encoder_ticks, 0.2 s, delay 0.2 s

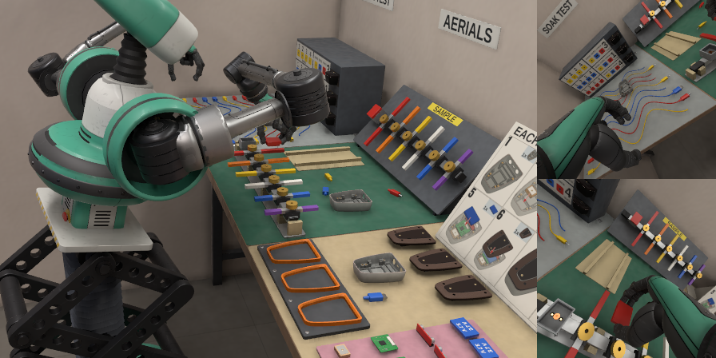R joints 118 8 -95 101 70 -93 105, 483 90 104, -3 2 -100, 98 -22 -3, 34, tips 15 21 124, 24 70 125, 7 70 125, -10 43 56, -22 42 51. L joints 132 111 -91 109 98 -82 -13, 398 503 174, 0 0 -100, -97 23 0, 52, tips 15 -13 124, 24 -80 125, 7 -81 125, -10 -40 66, -22 -39 60. Torso joints 164. Base. Camera -244 -1181 670, 45 79 -42, 88 -48 4
3394,2143,966,3192,2841,995,3238,34,15,21,124,24,70,125,7,70,125,-10,43,56,-22,42,51,3545,3305,1018,3292,3162,1116,1903,52,15,-13,124,24,-80,125,7,-81,125,-10,-40,66,-22,-39,60,164,0,0,2048

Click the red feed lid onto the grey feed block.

3381,1955,988,3022,2845,964,3266,20,17,47,117,23,56,121,6,57,120,-10,42,56,-22,42,51,3545,3305,1018,3293,3163,1116,1904,53,15,-12,124,24,-80,125,7,-81,125,-10,-40,65,-22,-39,60,164,0,0,2048
